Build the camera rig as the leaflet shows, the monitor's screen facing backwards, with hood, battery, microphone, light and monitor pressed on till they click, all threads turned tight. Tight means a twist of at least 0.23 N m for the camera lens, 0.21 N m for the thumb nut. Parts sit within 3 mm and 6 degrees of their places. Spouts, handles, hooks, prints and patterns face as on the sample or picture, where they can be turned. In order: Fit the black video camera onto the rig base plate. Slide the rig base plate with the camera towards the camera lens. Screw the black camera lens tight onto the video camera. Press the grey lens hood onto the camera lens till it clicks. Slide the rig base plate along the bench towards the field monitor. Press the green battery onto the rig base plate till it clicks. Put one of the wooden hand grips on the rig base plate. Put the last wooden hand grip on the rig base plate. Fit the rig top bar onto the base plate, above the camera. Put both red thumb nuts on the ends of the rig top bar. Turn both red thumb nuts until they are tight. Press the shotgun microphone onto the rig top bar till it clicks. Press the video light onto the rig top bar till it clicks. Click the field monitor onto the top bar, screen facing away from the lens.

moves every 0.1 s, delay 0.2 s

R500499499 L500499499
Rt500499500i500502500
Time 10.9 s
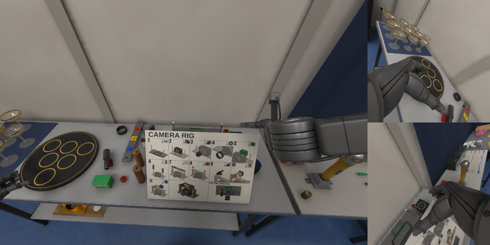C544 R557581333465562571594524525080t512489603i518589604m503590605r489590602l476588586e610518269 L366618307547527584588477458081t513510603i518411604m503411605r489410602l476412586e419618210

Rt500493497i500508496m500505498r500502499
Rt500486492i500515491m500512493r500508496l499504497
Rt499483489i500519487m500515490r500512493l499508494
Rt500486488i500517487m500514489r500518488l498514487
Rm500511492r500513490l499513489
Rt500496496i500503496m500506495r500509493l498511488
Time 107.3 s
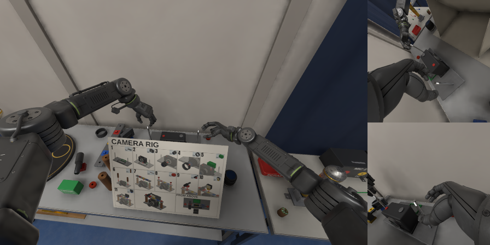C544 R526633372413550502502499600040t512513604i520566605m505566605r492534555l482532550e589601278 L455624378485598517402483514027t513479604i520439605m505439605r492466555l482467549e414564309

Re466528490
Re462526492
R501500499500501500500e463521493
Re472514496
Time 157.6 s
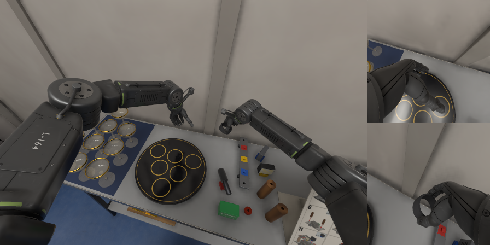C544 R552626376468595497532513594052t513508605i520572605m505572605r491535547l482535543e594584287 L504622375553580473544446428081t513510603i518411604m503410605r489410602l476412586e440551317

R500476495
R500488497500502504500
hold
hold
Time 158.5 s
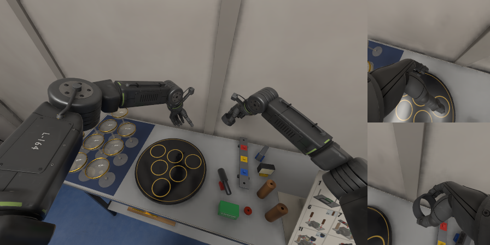C544 R552614374456590500535517592052t513508605i520572605m505572605r491535547l482535543e599582285 L504622375553580473544446428081t513510603i518411604m503410605r489410602l476412586e442551317

B498464479
B497455474
B497448470
B497443468
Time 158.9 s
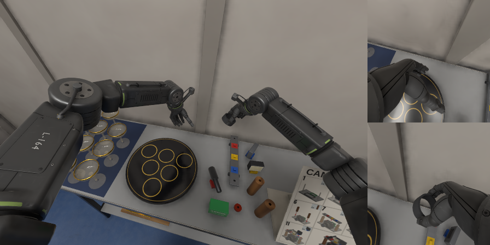C544 R553614374456590500535517592052t513508605i520572605m505572605r491535547l482535543e603582283 L505622375553580473544446428081t513510603i518411604m503410605r489410602l476412586e446551317

B496440466
B495438464
B495439464
B496442466
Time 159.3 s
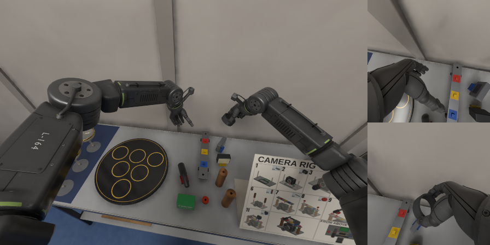C544 R552614374456590500535517592052t513508605i520572605m505572605r491535547l482535543e602582283 L504623375553580473544446428081t513510603i518411604m503410605r489410602l476412586e445551317

B497446469
B497452472
B497461477
B498470482
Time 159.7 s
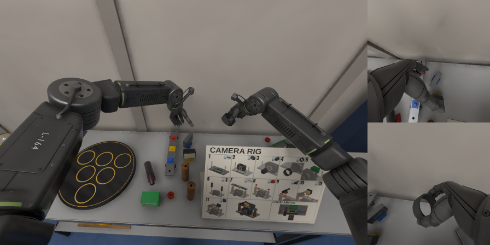C544 R551614374456590500535517592052t513508605i520572605m505572605r491535547l482535543e596582285 L504622375553580473544447428081t513510603i518411604m503410605r489410602l476412586e439551317

B499480488
B500491495
B501494497
B503488493
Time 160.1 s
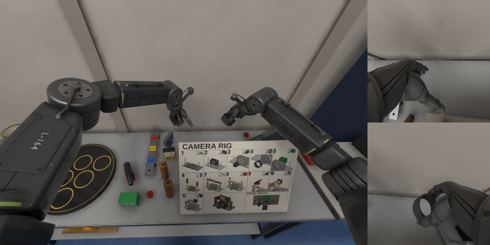C544 R551614375456590500535517592052t513508605i520572605m505572605r491535547l482535543e596582286 L503622376553580473544447428081t513510603i518411604m503410605r489410602l476412586e439551317

B506477487
B509466482
B510456477
B511448472
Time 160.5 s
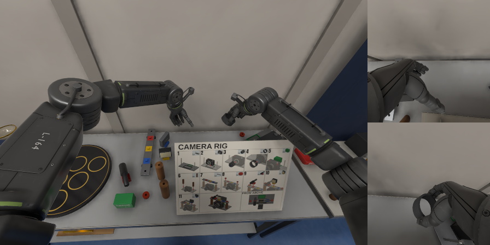C544 R553614375457590500536517592052t513508605i520572605m505572605r491535547l482535543e600582285 L505622376554580473544446428081t513510603i518411604m503410605r489410602l476412586e444551317

B513443469
B514440468
B514439467
B513439467
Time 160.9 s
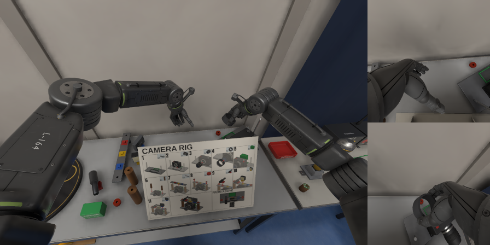C544 R552614374456590500535517592052t513508605i520572605m505572605r491535547l482535543e602582284 L504622375553580473544446428081t513510603i518411604m503410605r489410602l476412586e445551318

B513442468
B512446470
B511452473
B509460478
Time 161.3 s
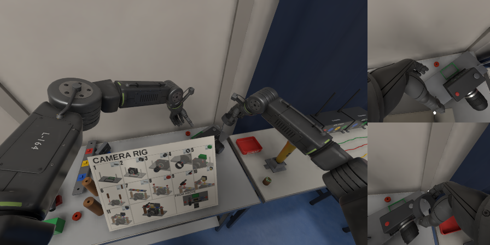C544 R551614374456590500535517592052t513508605i520572605m505572605r491535547l482535543e600582284 L504622375553580473544446428081t513510603i518411604m503410605r489410602l476412586e443551318

B507470484
B505480489
B502491495
hold
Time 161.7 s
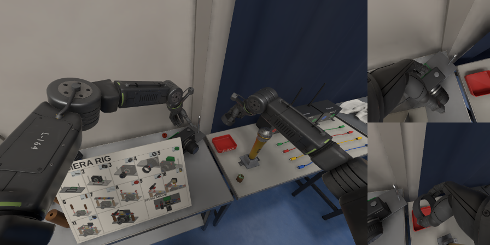C544 R551614374456590500535517592052t513508605i520572605m505572605r491535547l482535543e597582285 L503622375553580473544447428081t513510603i518411604m503410605r489410602l476412586e439551317

hold
hold
hold
hold
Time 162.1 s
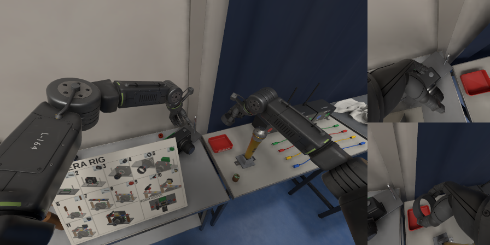C544 R552614374456590500535517592052t513508605i520572605m505572605r491535547l482535543e598582285 L504622375553580473544446428081t513510603i518411604m503410605r489410602l476412586e441551317

hold
hold
hold
R495502496499503503500 L490508499500499500500
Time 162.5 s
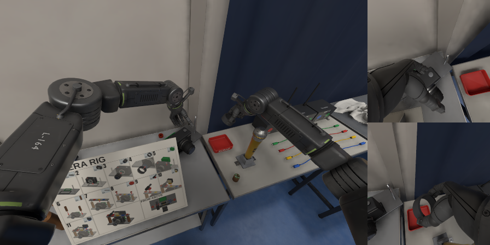C544 R552614374456590500535517592052t513508605i520572605m505572605r491535547l482535543e597582285 L504622375553580473544446428081t513510603i518411604m503410605r489410602l476412586e440551317

R491507494498507507500 L483518499
R486512490497511511500 L475529499500498500500
R482516488496514514500 L473535499500497500500
R480517486496516516500 L478539498
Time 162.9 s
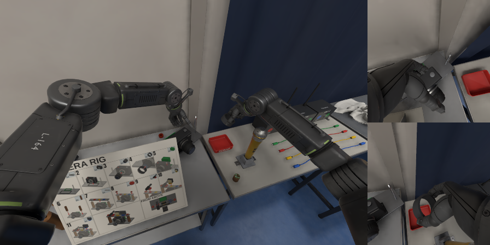C544 R549616373451587501540521589052t513508605i520572605m505572605r491535547l482535543e597584284 L500627376553580473545446428081t513510603i518411604m503410605r489410602l476412586e438554317

R479519485496517517500 L486540497
R480519484496518518500 L494537496
R481519484496518519500 L499530496e510518500
R482520484496518519500 L501520497
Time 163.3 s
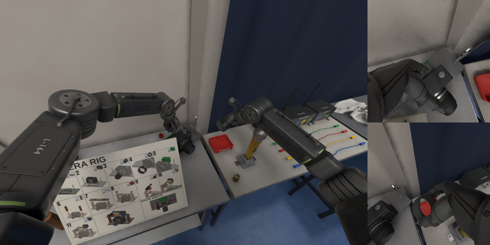C544 R544621370439579507549531581052t513508605i520572605m505572605r491535547l482535543e597591281 L495638375554580474546446430081t513510603i518411604m503410605r489410602l476412586e437561316

R483519484496517519500 L501511498
R483519484496517519500t502524496r500501500
R484519485496518519500
R484519485497518518500 L499500498
